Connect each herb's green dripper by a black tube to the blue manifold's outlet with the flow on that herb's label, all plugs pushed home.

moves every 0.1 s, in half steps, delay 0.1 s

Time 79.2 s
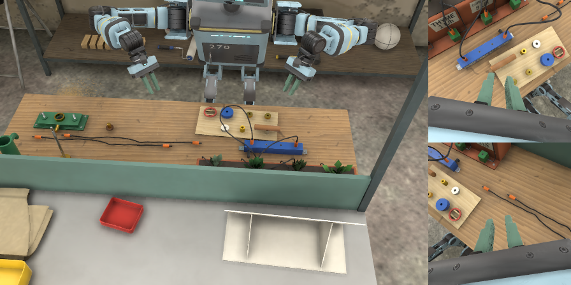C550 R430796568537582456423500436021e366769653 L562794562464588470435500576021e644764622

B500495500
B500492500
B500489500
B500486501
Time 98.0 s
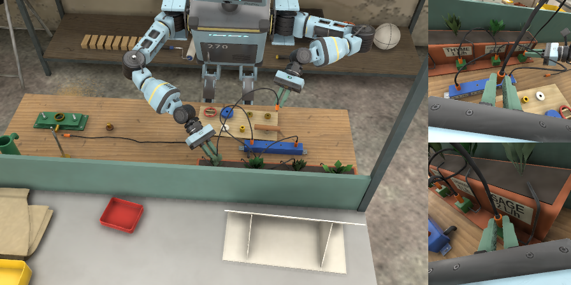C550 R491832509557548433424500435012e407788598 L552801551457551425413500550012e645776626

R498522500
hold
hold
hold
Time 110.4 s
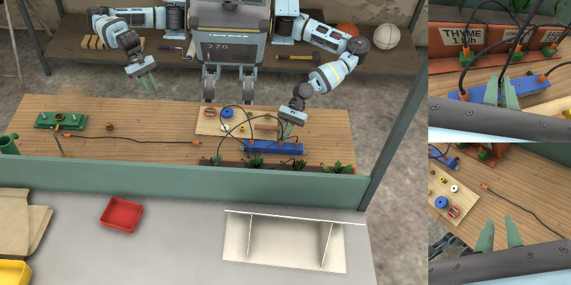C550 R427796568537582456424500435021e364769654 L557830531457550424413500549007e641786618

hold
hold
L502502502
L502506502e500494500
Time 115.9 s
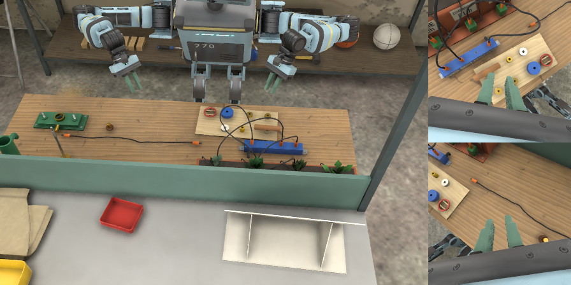C550 R410796569537582456424500435021e347769655 L542794565464588469435500576021e624762625

B500464500
B500462500
B500462500
B501462500
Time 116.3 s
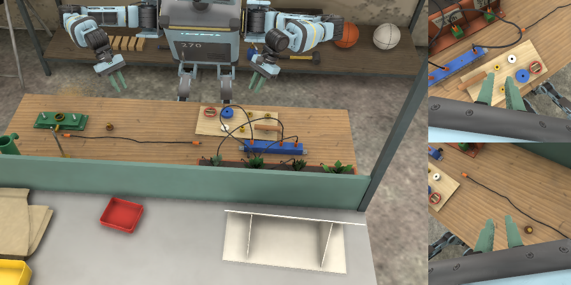C550 R394796571537582456424500435021e331769656 L526794566464588469435500576021e608762626

B501463500
B500465500
B500466500
B500469500
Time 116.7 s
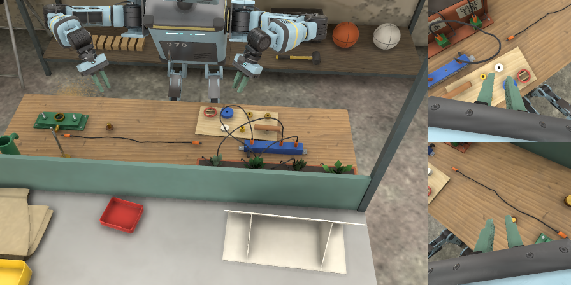C550 R378796571537582456424500435021e315769657 L510794567464588469435500576021e592762627

B500471500
B500474500
B501477500
B501482500
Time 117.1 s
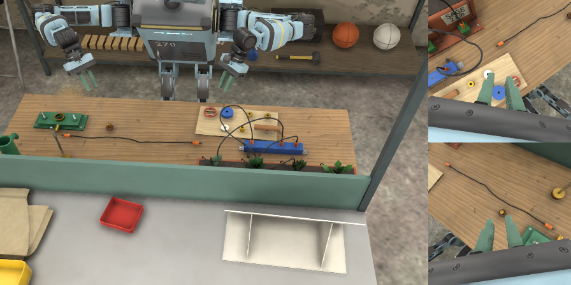C550 R365796573537582456424500435021e302769658 L497794568464588469435500576021e579762628

B500485500
B500489500
B500494500
hold
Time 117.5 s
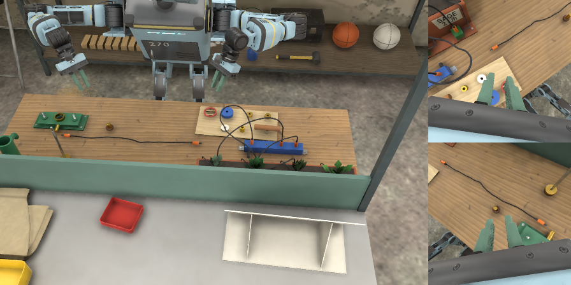C550 R358796573537582456424500435021e295769659 L490794568464588469435500576021e573762628

hold
hold
hold
hold
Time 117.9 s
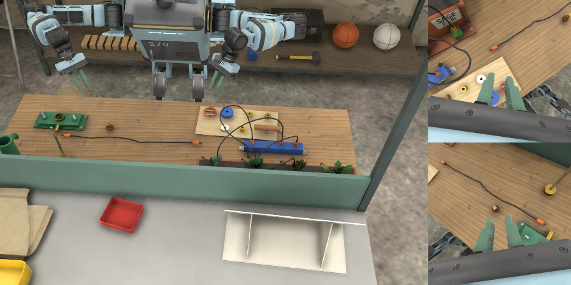C550 R358796573537582456424500435021e295769659 L490794568464588469435500576021e572762628

R493506495503496506500 L495506493501504496500
R488512488506492511500 L487512486504508489500
R481520481509488517500 L480520477505512483500
R472524476512486522500 L475524472507516479500
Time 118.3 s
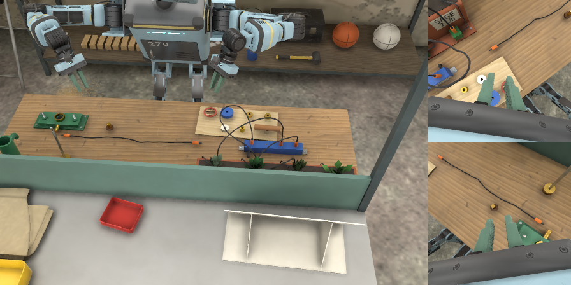C550 R357797572535584459426498433021e295768657 L489795567466590472437501578021e570761625

R469528473513482526500 L472528468508518474500
R469530473515482528500 L472532468508518472500
R467532475515482530500 L472534468508520472500
R469532475513482528500 L472532468508520474500
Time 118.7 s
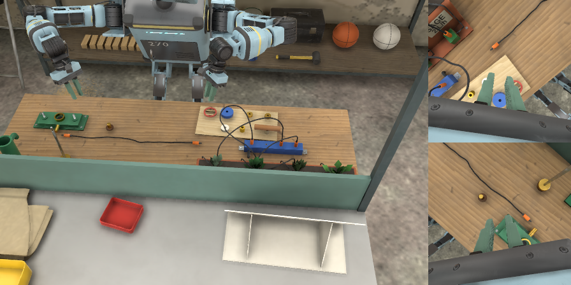C550 R350803566523593472436492424021e299765647 L483801560481596481448507585021e559757613

R470534477513480528500 L474534468508520472500
R470532479515480528500 L477536469508520472500
R472532478515482528500e527486457 L477536473508520472500e428492457
R474536480513482528500e530486459 L479536473508518472500e429496461
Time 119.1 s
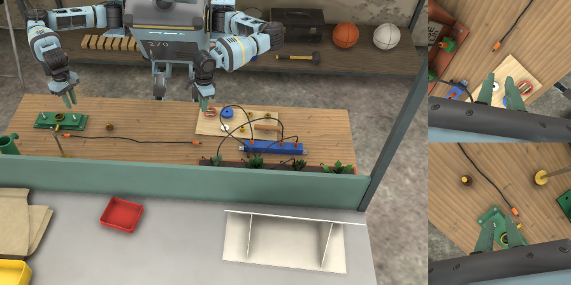C550 R343810561505599484450489414021e304763637 L477809554498599489464510593021e544755601

R475536482513482528500 L482538475508518474500e429502465
R475536484515482528500 L482540477510520474500
R477536486515480528500 L484540476508520472500
R479540485513480530500 L486544478508520472500
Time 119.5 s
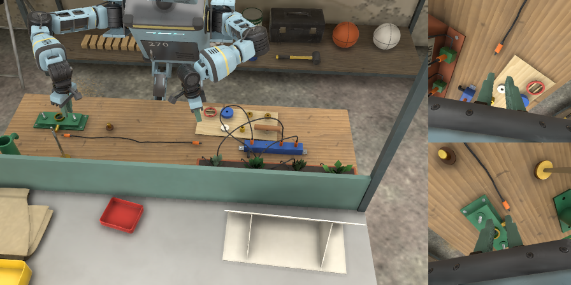C550 R338818557486599495465490407021e311761628 L473817548517598495480509598021e529756593

R482542487513482530500 L489546482508520472500
R482542489513482528500 L491548483508520472500
R485542492514482526500 L491548485508518474500
R487538494512482524500 L494544489506516477500
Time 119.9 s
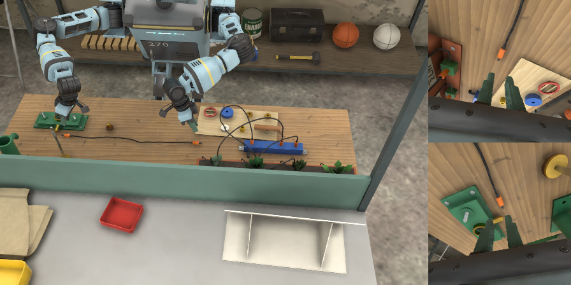C550 R333827554465594501481494402021e317763620 L471827544537593497497505600021e514760588

R491532495510486521500 L497536492505514481500
R493522497506492513500 L499524496504510487500
R498510498503496506500 L500512498
hold
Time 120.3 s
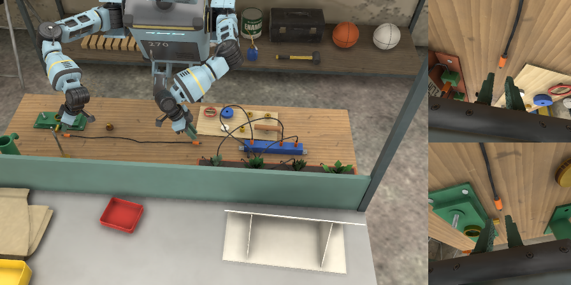C550 R331834553451587504491500400021e322765615 L470835542549587496508500600021e504765586

hold
hold
L500500500
R500508500 L500508500
R500524500 L500524502
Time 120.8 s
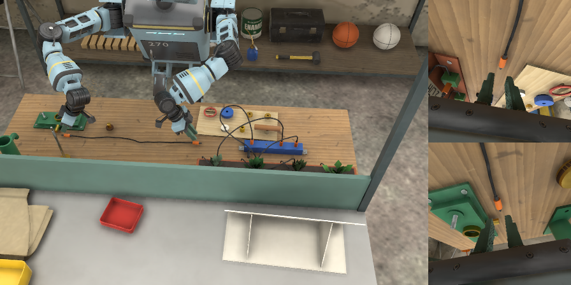C550 R331835553451587504492500400021e322765615 L470836542550587496508500600021e504766586

R500536498 L500538502
R501540496 L500542502
R502538498 L500538500
R500532500 L500530500
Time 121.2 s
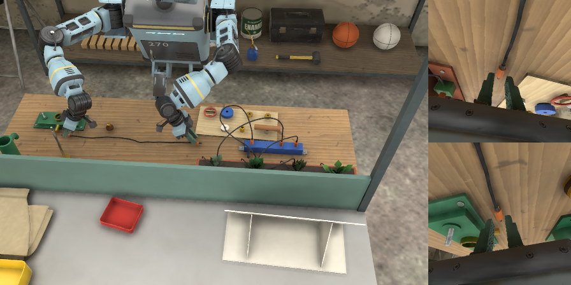C550 R331842552451587504492500400021e323769613 L470843542550587496508500600021e504769585

R500522500e505502495 L500520500
Re504500497 L500508500
R500500500
hold
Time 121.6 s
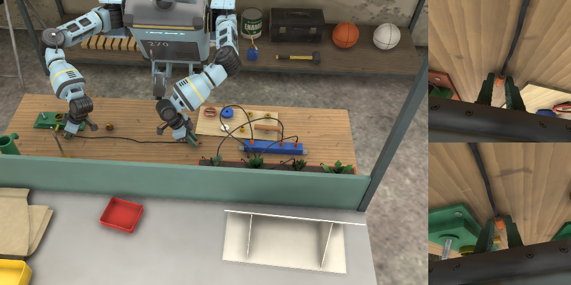C550 R331846552451587504492500400021e324770613 L470847542550587496508500600021e503772585

R500500500500500500479 L500500500500500500479
R500500500 L500500500
hold
hold
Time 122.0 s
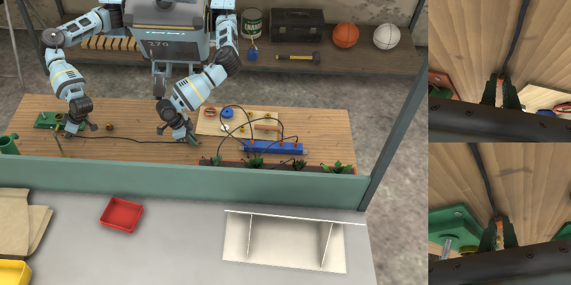C550 R331846552451587504492500400012e323770613 L470847542550587496508500600012e503772585

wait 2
R502486502497504496500 L500488502499496504500
R507468503494508491500 L498476502496492511500
R511448504491512485500 L496460503493488517500
R515434506488516480500 L497448505491486522500
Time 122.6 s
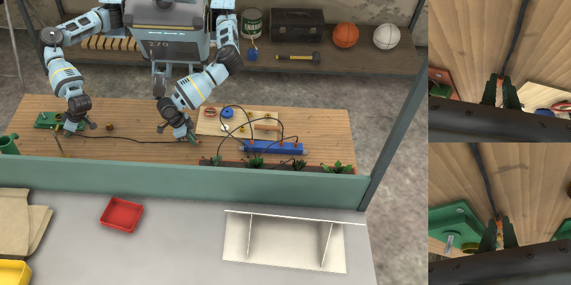C550 R332843553454588504489498401012e322769614 L470844542547588496505502600012e505770585

R521430507488518476500 L497440507492482526500
R526430508486518476500 L497440509490480528500
R530434511486520476500e479472532 L498442511490480528500e556464519
R535438514486520474500 L500444512490482528500
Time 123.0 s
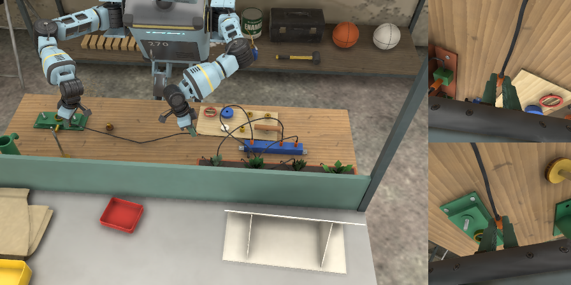C550 R336828554469595499475491403012e316764621 L469832544530595495491509599012e516763587

R539444516486520474500 L501444516490482528500
R543448517486520474500 L501446518490480526500
R548452518487518474500 L501450520490480526500
R548456520488518476500 L502452522492482528500
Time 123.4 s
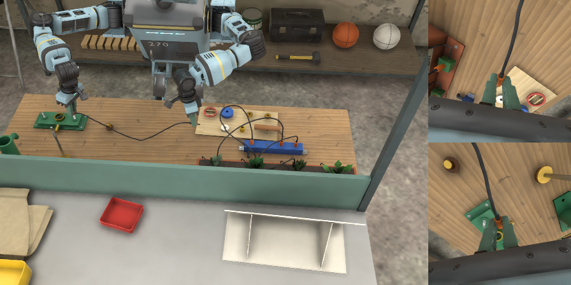C550 R345816558487599492459487410012e311760628 L469820547511599490475513596012e529757593

R552462522486520476500 L504454524492482528500
R557464523486520474500 L506454525490482528500
R557466525486518474500 L507458527490480528500
R559468527486518474500e485492529 L507458529490480528500
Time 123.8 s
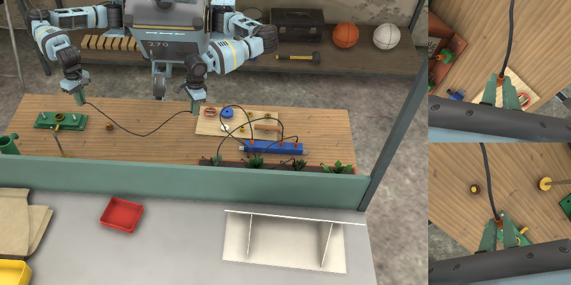C550 R356807562504598482444487418012e308759633 L470810552492598483459512590012e542756599

R562470528486518474500e486494527 L507460531490482528500
R562470528486520474500 L510460533490482526500
R559470527487520474500 L510462533490482526500
R559468525487518474500 L510464535490480528500
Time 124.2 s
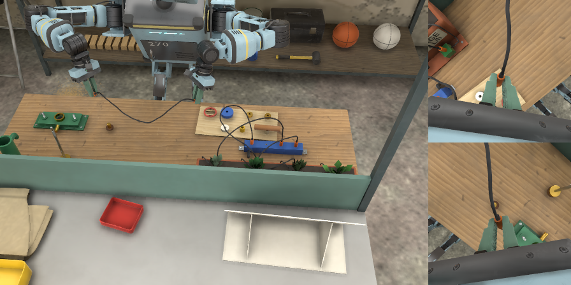C550 R369800569519593469431491428012e304758639 L471801559476593473444509582012e554756608

R557470525486518476500 L510466535492482526500e546506547
R551474524486516480500 L511468531492484524500e538504544
R539478518491512483500 L508474523493488519500
R526486512494508487500 L505484515496492513500
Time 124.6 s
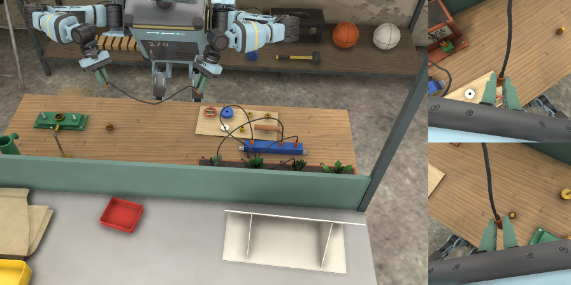C550 R381793574530585457421497439012e303758642 L474794566463585462432503573012e564758618

R513494506 L501492506
hold
L500500500500500500500
hold
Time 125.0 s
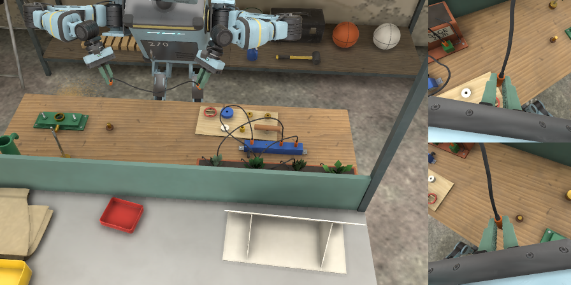C550 R385791576533582453419500442012e303758643 L474791568460582459429500570012e566759621

hold
hold
hold
hold
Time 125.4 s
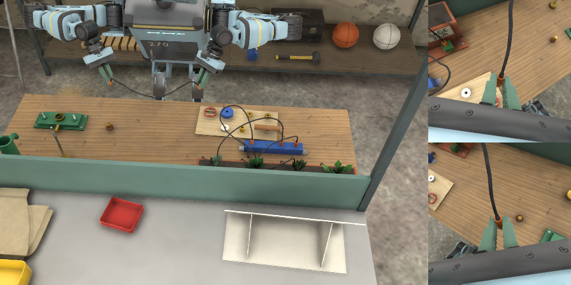C550 R385791576533582453419500442012e303758643 L474791568460582459429500570012e567759621

B500502500
B500505500
B500508500
B500510500
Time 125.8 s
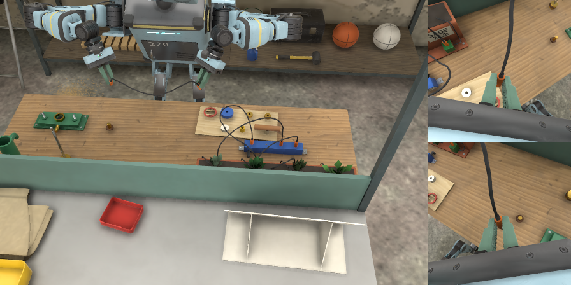C550 R386791576533582453419500442012e304758643 L475791568460582459429500570012e568759621

B500513500
B500516499
B500519499
L502500500 B500521500
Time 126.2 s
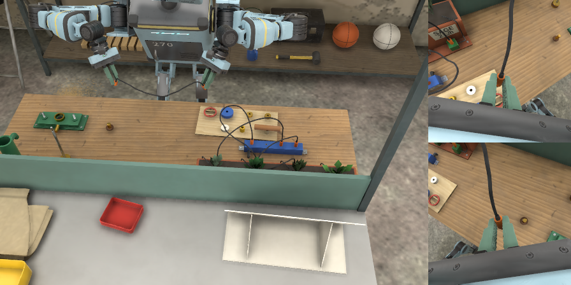C550 R391792575533582453419500442012e309758642 L480791568460582459429500570012e573759621

B500524500
B500526500
B500528499
B500531499
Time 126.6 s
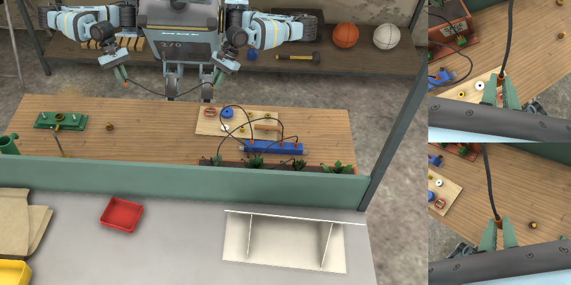C550 R401791574533582453419500442012e319758642 L490791567460582459429500570012e583759620

B500533499
B499534500
B499535500
B500536499
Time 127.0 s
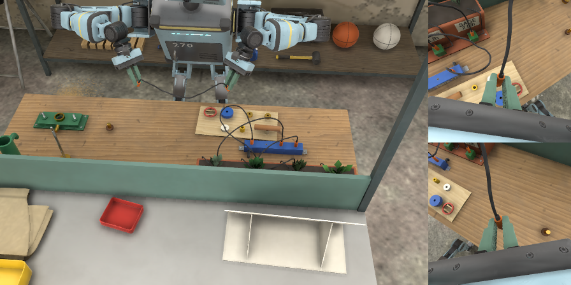C550 R415791573533582453418500442012e333758641 L505791566459582460429500571012e597759618

B500537499
R502500498 B500538499
B500539499
B500539499
